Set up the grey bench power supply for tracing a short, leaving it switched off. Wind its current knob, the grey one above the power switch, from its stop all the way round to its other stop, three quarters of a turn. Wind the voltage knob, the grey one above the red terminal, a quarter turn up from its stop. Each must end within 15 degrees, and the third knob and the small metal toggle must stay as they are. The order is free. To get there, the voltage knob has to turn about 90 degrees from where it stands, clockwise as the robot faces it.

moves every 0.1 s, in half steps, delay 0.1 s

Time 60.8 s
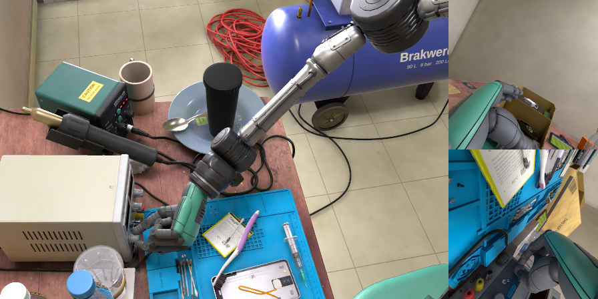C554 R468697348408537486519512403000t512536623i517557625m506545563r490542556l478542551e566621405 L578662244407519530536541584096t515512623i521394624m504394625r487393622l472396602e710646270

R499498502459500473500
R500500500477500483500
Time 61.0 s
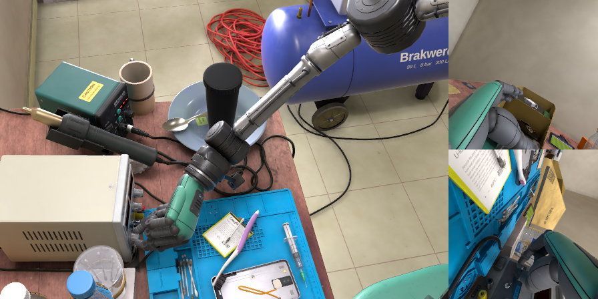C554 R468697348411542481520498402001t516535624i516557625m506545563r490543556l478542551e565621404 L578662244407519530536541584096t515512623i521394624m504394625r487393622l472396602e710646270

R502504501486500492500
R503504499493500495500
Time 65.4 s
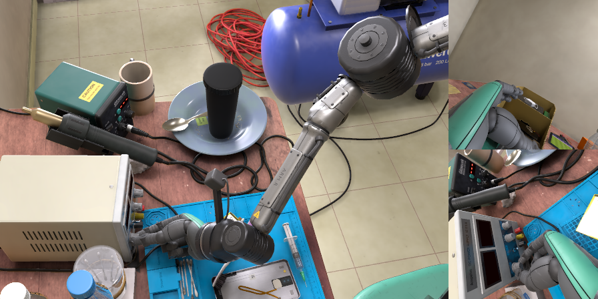C554 R468697347404526488512574567000t513536624i517558625m507544569r491540561l479540555e559624384 L578662244407519530536541584096t515512623i521394624m504394625r487393622l472396602e710646270

R502502501424512503500
R503502499425512502500t510530486i504475487m500500497r500501497l500501498
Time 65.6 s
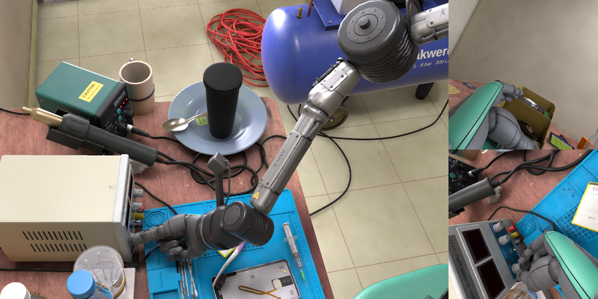C554 R468697348403521486513589545000t510536623i517557624m507544567r491540560l479540554e560623390 L578662244407519530536541584096t515512623i521394624m504394625r487393622l472396602e710646270

R502502496426510500500
R502502496424510499500t512527488i503479490m500500497l500501498
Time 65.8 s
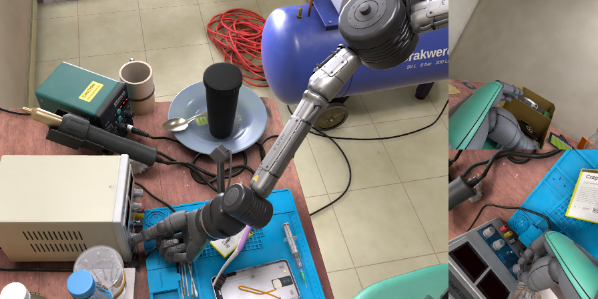C554 R468697348403517485514597520000t509536623i517556624m507544566r491541558l479541553e561621396 L578662244407519530536541584096t515512623i521394624m504394625r487393622l472396602e710646270

R502500496425510497500t512524490i502482492r499501498e524502539
R501500498425510495500t513523490m500501498l500501498
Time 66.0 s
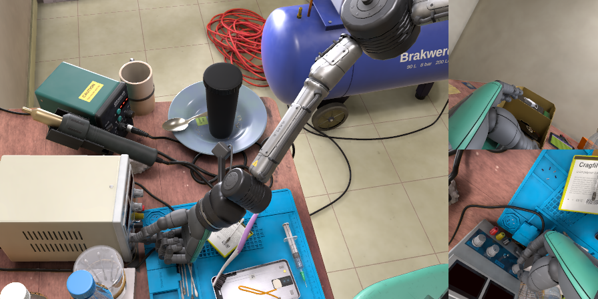C554 R468697347402514485515599493000t509537623i519556624m507544564r491541557l479541552e562620401 L578662244407519530536541584096t515512623i521394624m504394625r487393622l472396602e710646270

R503500499426510494500t514524490i501481491r499501499
R503500499425512491500t515523491i502483493m500501499r500502499
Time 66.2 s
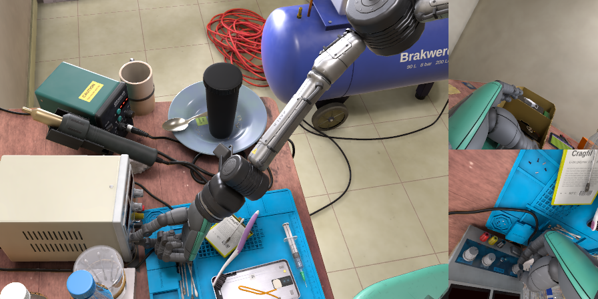C554 R468698347402512485517593467000t509536623i517556624m507544563r490542556l478542551e565621404 L578662244407519530536541584096t515512623i521394624m504394625r487393622l472396602e710646270

R503498499426514489500t514520493i502488495
R501498498429518482500t514523491i503485494
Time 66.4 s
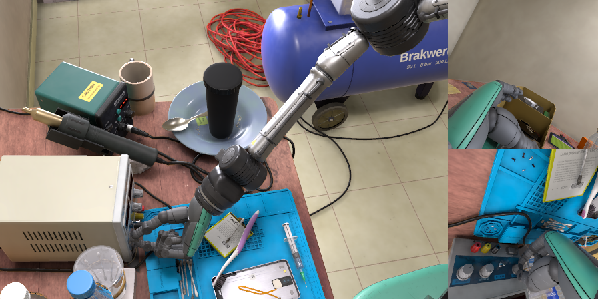C554 R468697347402512486518576438000t511536623i517557625m507545563r490543556l478542551e569624406 L578662244407519530536541584096t515512623i521394624m504394625r487393622l472396602e710646270

R501498498431522474500t513525489i502481491
R500498500431522467500t513528488i504478490
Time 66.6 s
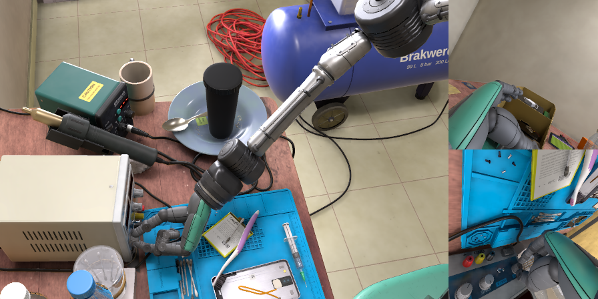C554 R468697347402518490519557420000t512536623i516557625m507545563r490543555l478542551e569624407 L578662244407519530536541584096t515512623i521394624m504394625r487393622l472396602e710646270

R500498500431518463500t513530486i505476488
R500502504431512458500i505477489
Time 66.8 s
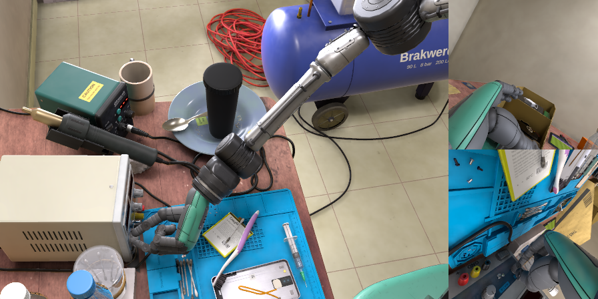C554 R468696347404528490519533408000t513537623i516556624m507545563r490543555l478542551e567622407 L578662244407519530536541584096t515512623i521394624m504394625r487393622l472396602e710646270

R500504504433508459500
R502510505447504466500
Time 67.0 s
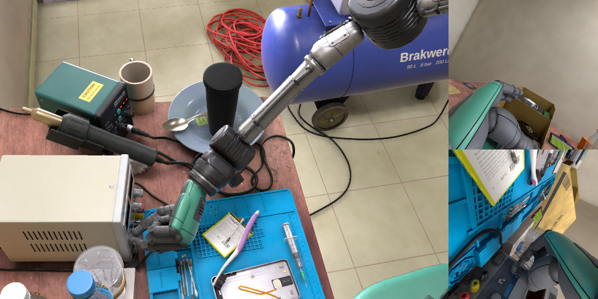C554 R468695347407535486519514403000t513539623i516554624m507545563r490543555l478542551e565620406 L578662244407519530536541584096t515512623i521394624m504394625r487393622l472396602e710646270

R503512503463500475500t506526488i505476488
R504512502479498484500
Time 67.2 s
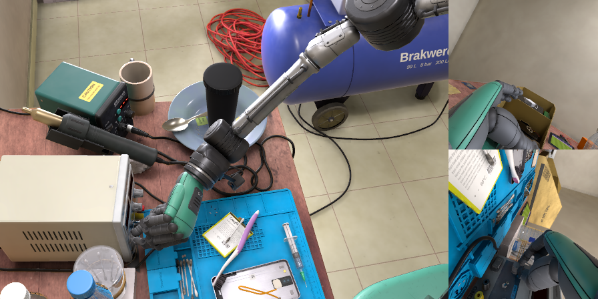C554 R468695347412543479519491402000t511541622i516554624m507545563r490543555l478542551e563620404 L578662244407519530536541584096t515512623i521394624m504394625r487393622l472396602e710646270

R502514501489498491500
R502514501496500494500t509525489i505475487
